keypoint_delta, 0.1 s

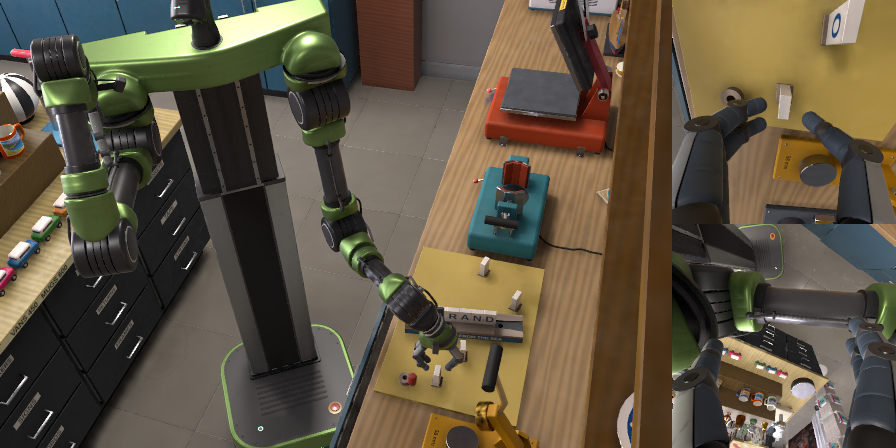R -540 819 1105, 0 100 0, 26 0 -97, 126, tips 0 -75 146, 12 74 147, -12 74 147. L 127 1482 980, 0 100 0, 96 0 -26, 36, tips 0 28 145, 12 -26 146, -12 -26 147. Base. Camera 2437, -6 70 71, 100 8 0

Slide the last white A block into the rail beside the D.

R500500500 L500522501492500501508500498t500496500i500505500m500505500 B500500500
